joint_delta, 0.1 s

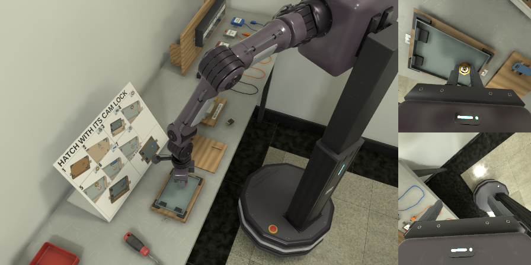R joints 93 81 -117 109 -67 -7 -154, 375 -398 1038, 0 0 -100, -100 0 0, 110. L joints 50 99 -122 87 -19 9 133, 119 608 903, -1 0 -100, 78 -63 0, 25. Torso joints 938. Base. Camera -464 971 2025, 51 -38 -78, -60 -80 1

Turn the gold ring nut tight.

L461495530500510503264495 B500500500
